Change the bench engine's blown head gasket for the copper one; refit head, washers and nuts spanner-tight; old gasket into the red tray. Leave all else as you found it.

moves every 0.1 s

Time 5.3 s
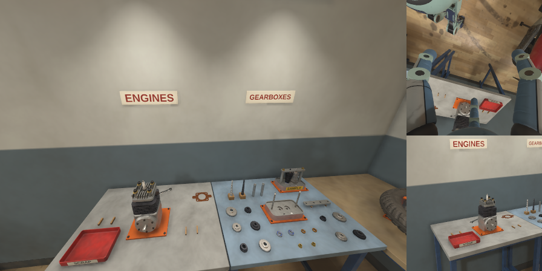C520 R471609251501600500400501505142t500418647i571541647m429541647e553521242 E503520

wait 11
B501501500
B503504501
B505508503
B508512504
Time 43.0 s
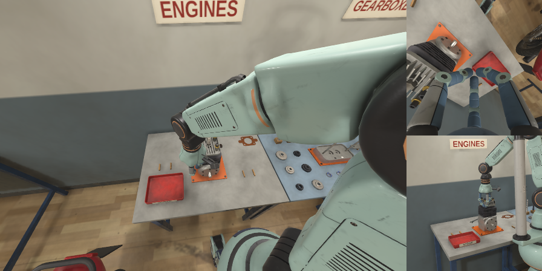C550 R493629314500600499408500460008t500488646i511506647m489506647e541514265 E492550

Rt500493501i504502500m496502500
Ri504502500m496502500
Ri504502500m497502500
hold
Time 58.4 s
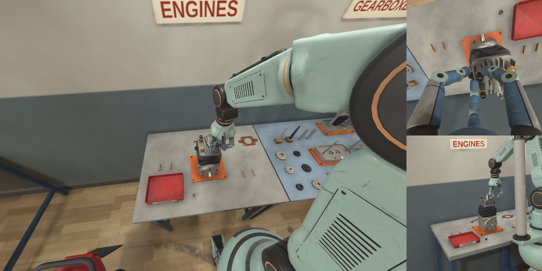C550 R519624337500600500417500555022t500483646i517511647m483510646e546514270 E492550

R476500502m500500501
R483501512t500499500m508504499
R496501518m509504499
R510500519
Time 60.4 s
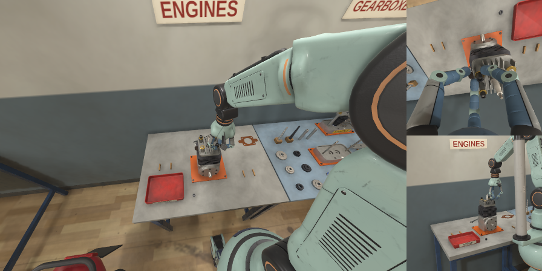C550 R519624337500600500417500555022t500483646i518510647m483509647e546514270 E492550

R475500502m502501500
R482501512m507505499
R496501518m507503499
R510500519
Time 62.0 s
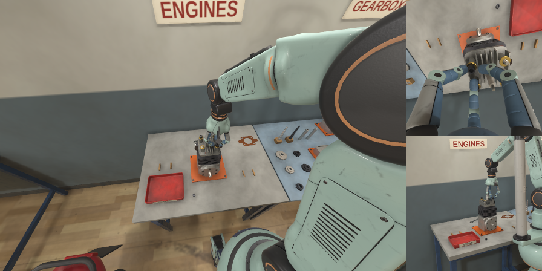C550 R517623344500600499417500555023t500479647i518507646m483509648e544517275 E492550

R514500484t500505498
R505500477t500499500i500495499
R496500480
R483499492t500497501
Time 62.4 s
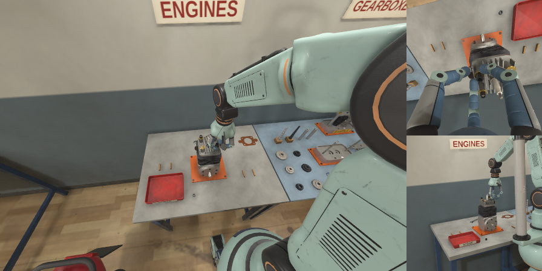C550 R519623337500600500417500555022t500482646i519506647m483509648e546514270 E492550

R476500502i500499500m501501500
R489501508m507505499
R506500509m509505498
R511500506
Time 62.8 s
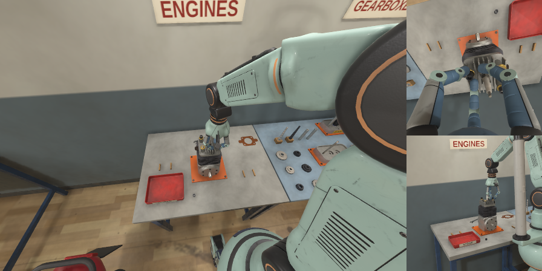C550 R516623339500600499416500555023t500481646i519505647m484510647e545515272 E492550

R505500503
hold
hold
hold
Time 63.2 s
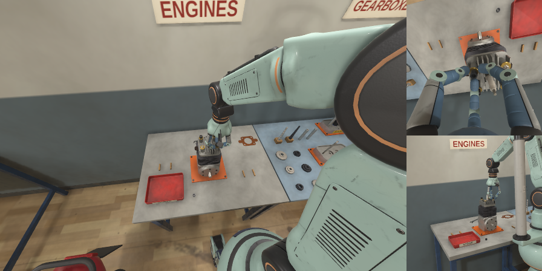C550 R517623340500600499416500555022t500481646i519505647m484510647e545515272 E492550

hold
R494500504
R491499509
R500500513
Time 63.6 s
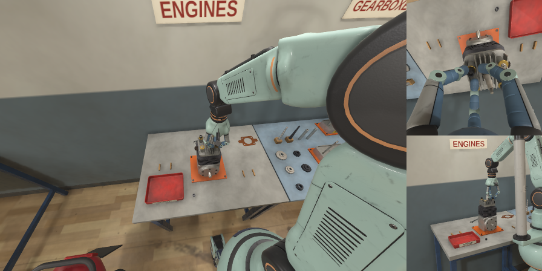C550 R515623342500600499416501555024t500478648i519505647m484510647e544516274 E492550

R512500512t500504499
R517500498t500509497
R515500483t500504499
R507500477500499500500t500499500i500494499
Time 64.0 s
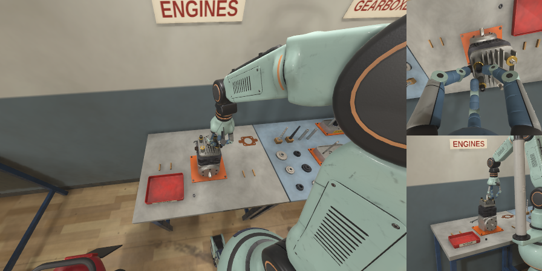C550 R520623341499600499417500555024t500484646i521515648m484510647e546515272 E492550

R496500480
R483500492
R475500502m501501500
R482501512m507504499
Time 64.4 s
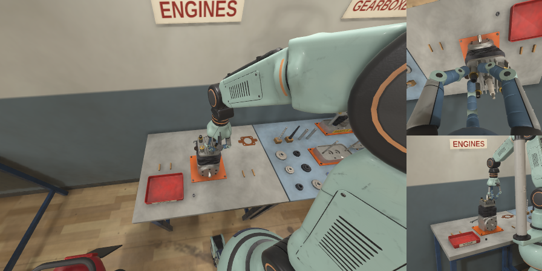C550 R515623337500600499416500554027t500481646i520504647m477507648e544515270 E492550

R496500518m509504499
R511500519
R518500517t500504499
R518501501t500509497
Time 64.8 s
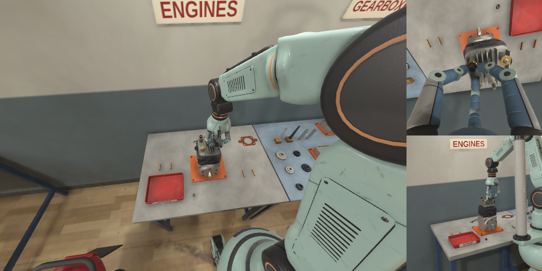C550 R517623344499600499416500554024t500480647i520504647m485511647e544517275 E492550

R514500483t500504499
R507499476t500499500i499493498
R497500480
R483500492i500496499
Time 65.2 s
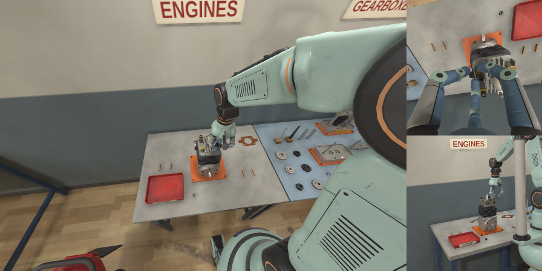C550 R519623337499600500416500554023t500482646i521503646m484511648e546514269 E492550

R474501502i500499500m502501499
R481501512
R496500518m509504498
R511500519
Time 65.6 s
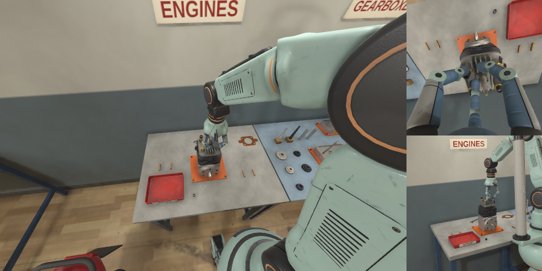C550 R514623341500600499416501554026t500478647i521502646m485512647e544516274 E492550

R518499517t500504499
R518500501t500509498
R515500483t500504499i500498499
R507500477t500499500
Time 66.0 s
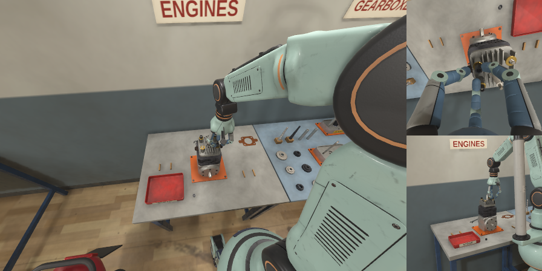C550 R520623341499600499416500555024t500484646i525508648m487513647e546515271 E492550

R496500482i498492498
R482500492
R474501502i500499500
R482501511m508504498
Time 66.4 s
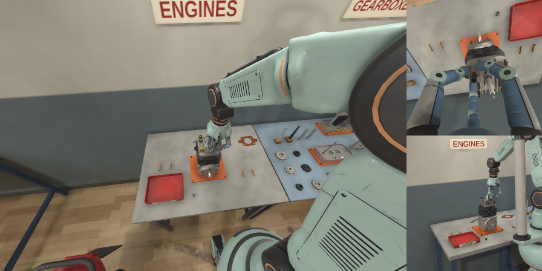C550 R514623337500600499416500554027t500481646i523500646m481512648e544515270 E492550

R497500518
R511499519
R518499516t500504499
R518501500t500510497
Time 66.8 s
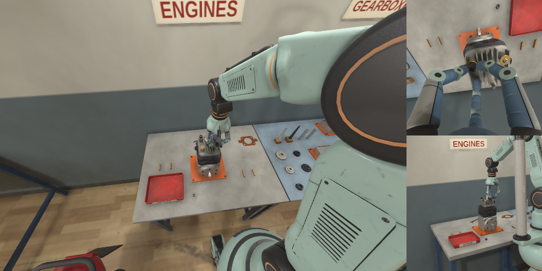C550 R517623344499600499416500554026t500480647i524501647m487514647e544516275 E492550

R515500483t500504499i499498499
R507500478t500499500i497494498
R495499483i500496499
R481500493
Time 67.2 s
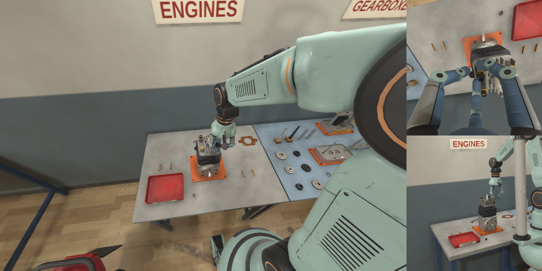C550 R520623338499600499416500554025t500483646i524499646m487514647e546514269 E492550

R474501502m503501500
R482501511m508504498
R497500518
R511500519
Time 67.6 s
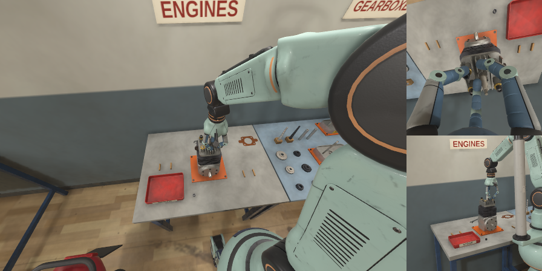C550 R514623341500600499416501554029t500478647i525498646m487515647e544516274 E492550

R516500516t500504499
R509501501t500509497
R500500486t500503499i500499499
R498499486t500499500i499497499
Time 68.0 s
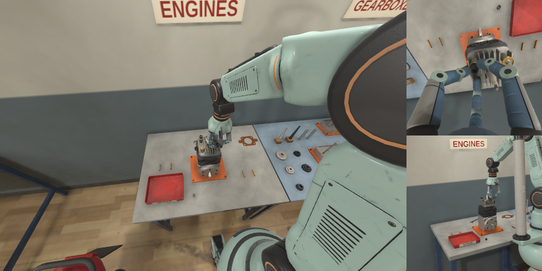C550 R517623341499600499416500554025t500484646i526498646m488515646e545516273 E492550

hold
R500500500t500498501
hold
Rt500504500i490509501m501492500
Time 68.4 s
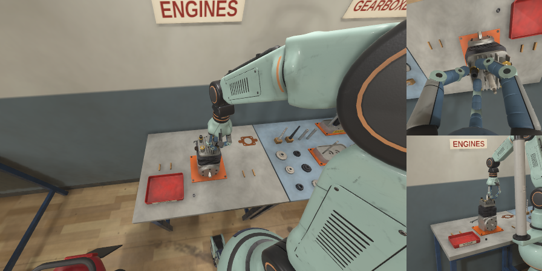C550 R517623340500600499416500554027t500481646i526495645m488515646e545515271 E492550

R500501500500495500500t500505500i487512501
R500501500500489500500t500505500i489509501m501493500
R500501500500487500500t500505500i493503500m503496500
R500500500500486500500t500505500i495499500m504497500
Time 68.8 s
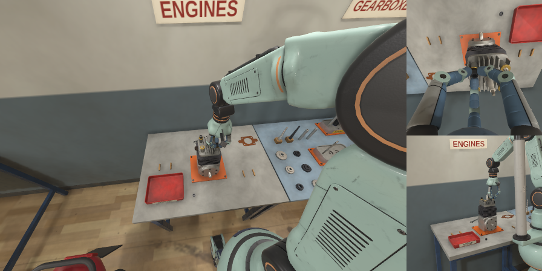C550 R517623340500600499410500543012t500487647i513507647m488507647e545515272 E492550

R500501500500486500500t500500499i495498500m500499500
R499501500500488499500t500505497i493496496m507496496
R499501500500493499500t500515491i482489487m519489487
R500500501500497500500t500519489i478487483m524487483
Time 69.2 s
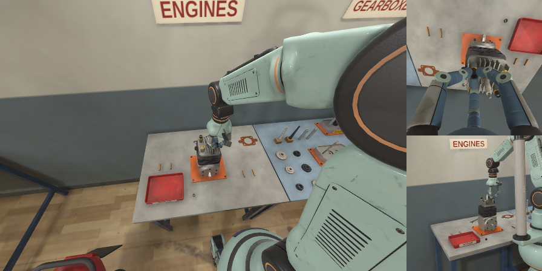C550 R517623340500600499404501527008t500488646i511506646m490505646e545515272 E492550

Ri479488485
R500500500t500518490m522488484
hold
hold
hold
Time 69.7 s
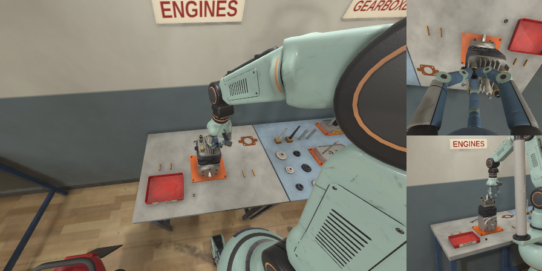C550 R517623340500600499404500527007t500489646i510505646m490505646e545515272 E492550

R500499500500496500500
R500499500500491500500
R500499500500481500500
R500500500500474500500
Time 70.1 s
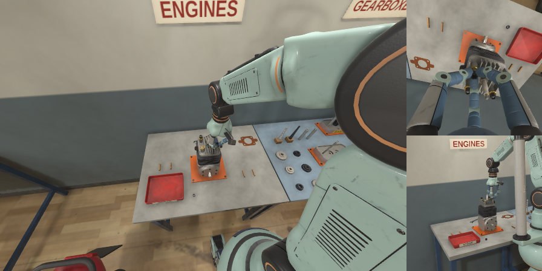C550 R517623340500600499400500506007t500489646i510505646m490505646e545515272 E492550

R500500500500482500500t500519489i478487484m523487483
R500500500500493500500t500521488i476486481m526485480
Rt500520488i477486482m524486481
Rt500517490i480488485m522487484
R500499500t500516492i481489487m520488486
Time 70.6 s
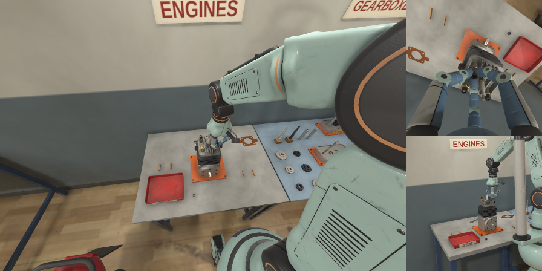C550 R517623340500600499400500495007t500489646i510505646m490505646e545515272 E492550

R500493500t500514493i483490489m518489488
R500484500t500513493i485491490m516490489
R501475502t500512493i486492491m515491490
R504471506t500512494i487492492m514492491
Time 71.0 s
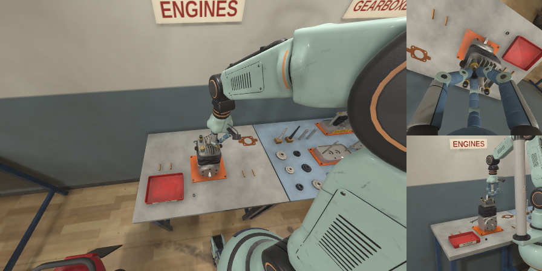C550 R517617341500600499400500495007t500488646i511506646m490505646e546514269 E492550

R512477519t500511494
R520487534t500511495m513492492
R524497543t500511494m514492491
R526504545500500499500t500513494i485491491m516491490
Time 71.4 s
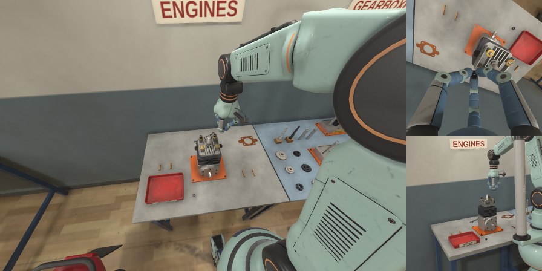C550 R523610351500600499400499495008t500488646i511505646m490506646e546517276 E492550

R526514543t500514492i484490489m517490488
R524523541t500515492i483490489m518489488
R521531536
R519538532m517489488
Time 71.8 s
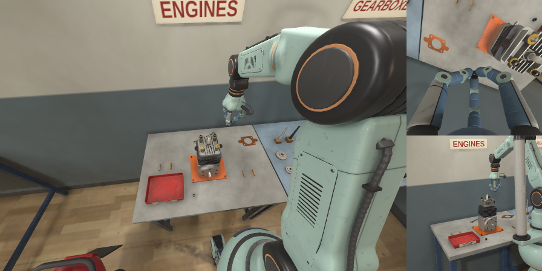C550 R533617369500600498400500495007t500489646i511505646m490506646e546524292 E492550

R517542528
R515545525
R513546523
R512548522
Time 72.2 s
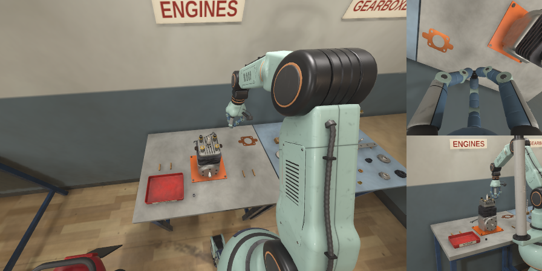C550 R540635381500600498400500495007t500489646i511505646m490505646e548535306 E492550

R512547520
R511548518
R509549515
R506548511
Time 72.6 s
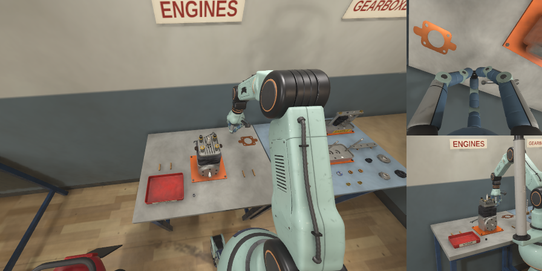C550 R546658390500600498400500495007t500489646i511505646m490505646e549549318 E492550

R504544507
R502540503
R500534501
R500530500t500510495i489493493m512493493
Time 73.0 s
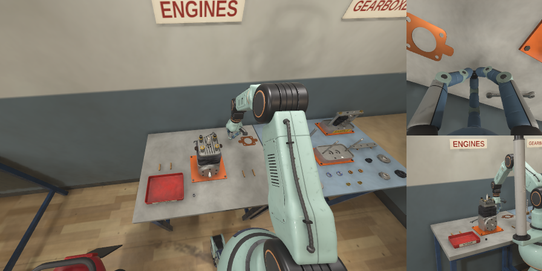C550 R547676392500600499400500495007t500489646i511505646m490505646e549559325 E492550

R500525500
R500520500
R500515500
R500511500
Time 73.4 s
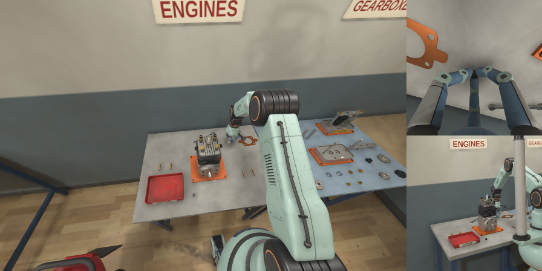C550 R547685392500600499400500495008t500488646i511506646m490506646e549565328 E492550

hold
hold
Rt500494500i504502500m496502500
Rt500495499
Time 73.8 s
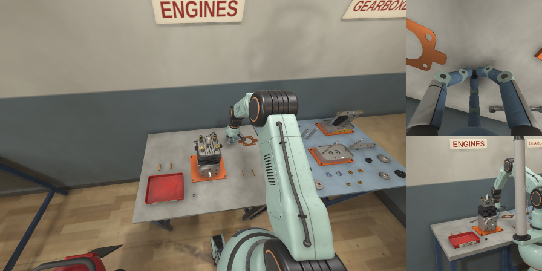C550 R547686392500600499400500495011t500486646i513506646m489507646e549566329 E492550

Rt500495499i504502500m496502500
R500501500t500494499i504503499m496503499
Rt500498501i504503500
Rt500500501i505504501m496503500
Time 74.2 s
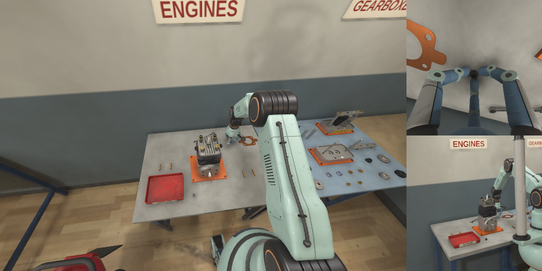C550 R547687392500600499400500495019t500481645i516508645m486509644e549566329 E492550

Rt500503502i504502502m497502501
Rt500505501i500500501m499501501
Rt500505501i497498501m500500501
Rt500504500i496497501
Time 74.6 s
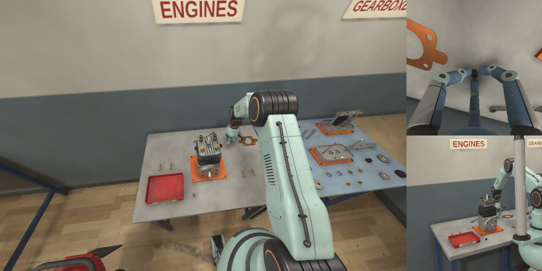C550 R547686392501600499400501495019t500486647i517509646m484510646e549566329 E492550

Rt500501499i496497500
Rt500498499i496496499
Rt500496499
R500500501t500497500i499499499
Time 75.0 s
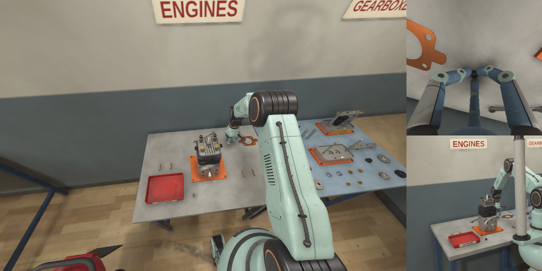C550 R547686392500600499400500495017t500485646i513506646m484510646e549566329 E492550

R500490500i502501499m500499500
R500479500t500499501i504503500
R500468500500502500500t500498501i503503501m500499501
R500462499500505500500m500500501
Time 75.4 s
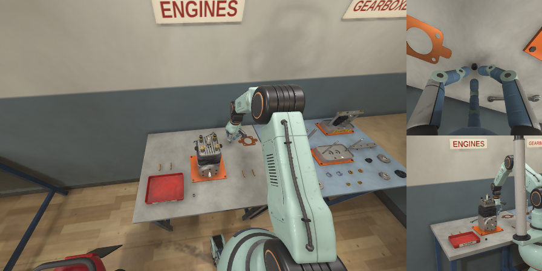C550 R547676392500600499400500498020t500482646i516508646m484509646e549560326 E492550

R499458499500511500500
R497456497500516500500t500499500i500501501
R495455495499517500500
R493456492499518500500
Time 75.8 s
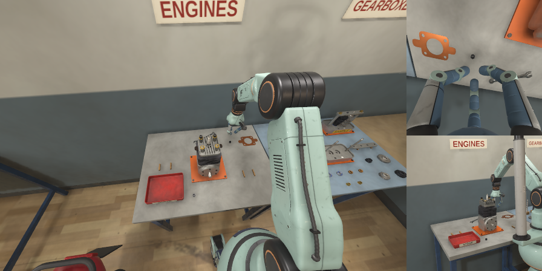C550 R545657391500600499402500520022t500481647i517510647m484510647e549549319 E492550

R492458490500518500500
R490457488500518501500
R489457486500518501500
R488458486499518500500
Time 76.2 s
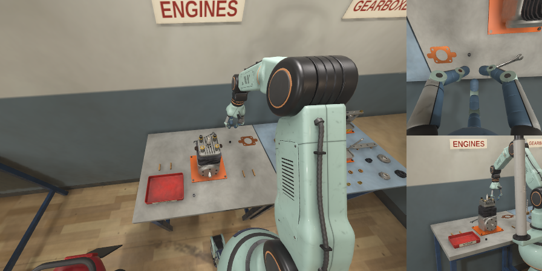C550 R541638385500600500411500546022t500481647i516510647m484510647e548538309 E492550

R487460485499518500500
R486460484499518500500
R485461483500518500500
R484463481500518501500
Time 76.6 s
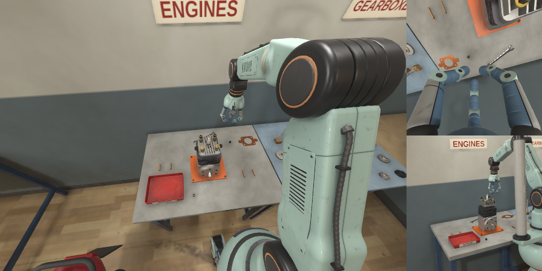C550 R535621378500600500427500569022t500481647i516510647m484510647e546529299 E492550

R481466477499518501500
R478472474499518500500
R475481471500518500500
R472489468500518501500
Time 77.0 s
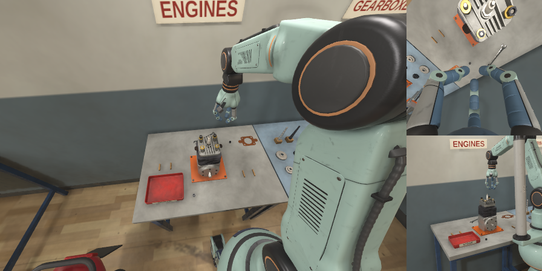C550 R526611367500600500446500584022t500481647i516510647m484510647e545522287 E492550

R473497468499518501500
R475505470499517501500
R482516479499513500500
R490524489500508500500
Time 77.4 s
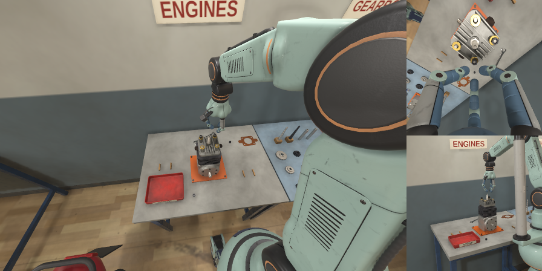C550 R516614355500600500469500595022t500481647i516510647m484510647e543518280 E492550

R496526496
R499523499
R500517500
R500512500
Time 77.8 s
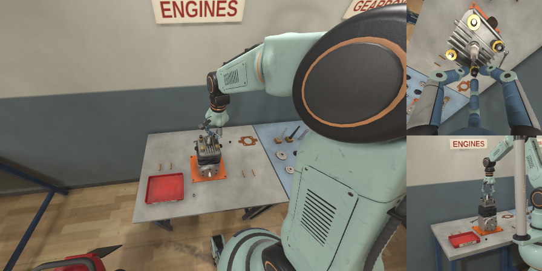C550 R515623354500600500470500595022t500481647i516510647m484510647e542520282 E492550

R500506500
hold
hold
R498500508
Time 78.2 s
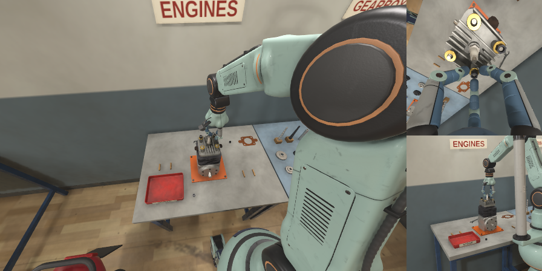C550 R515624354499600500470500595022t500481647i516510647m484510647e542520283 E492550

R498500514499500500500
R507500510
R516499502t500505498
R512499488t500510497
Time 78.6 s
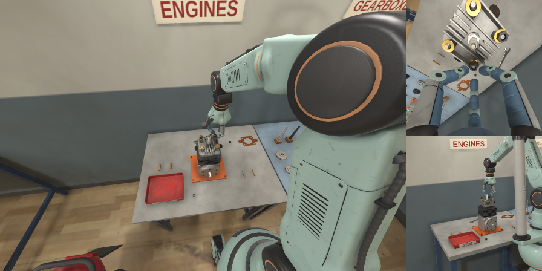C550 R518624357499600499470501595023t500480647i516510647m484510647e542521285 E492550

R501500477t500505499
R490500479t500499500
R484500488i500489498
R482500504t500497501
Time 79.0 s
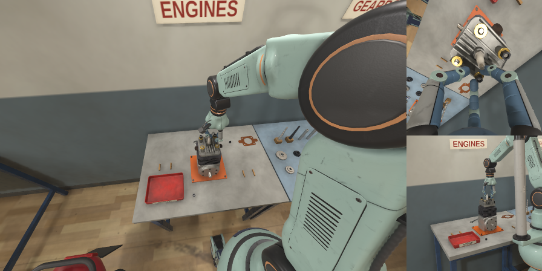C550 R514624351500600499470501595023t500482646i517509647m480509647e542519280 E492550

R483500517i499497499
R494500521m508504498
R509500516m511502497
R520500508m503500499
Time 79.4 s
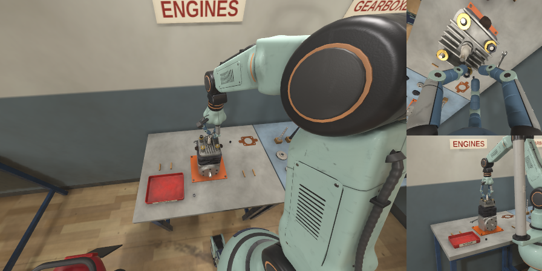C550 R514624357500600498470501595024t500476648i517508646m487511646e541521286 E492550

R524500501t500506498m499499500
R515501489t500510496m497499501
R501500478t500504498m497499501
R490500479t500499500
